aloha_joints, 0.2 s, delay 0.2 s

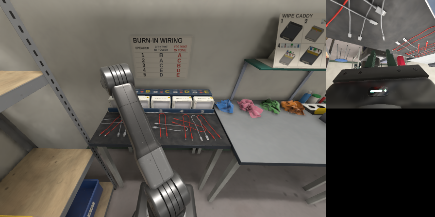R joints -36 56 51 -3 113 -4, 525 245 112, -49 -41 -77, 65 -76 0, 30. Torso joints 368. Base. Head 3 38. Camera -82 6 623, 79 4 -62, 5 -100 0
[-0.629, 0.973, 0.884, -0.049, 1.972, -0.078, 0.27, 0.368, 0.000, 0.000, 0.000, 0.052, 0.662]

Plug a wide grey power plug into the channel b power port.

[-0.640, 1.092, 0.894, -0.125, 1.946, -0.151, 0.23, 0.368, 0.000, 0.000, 0.000, 0.052, 0.662]
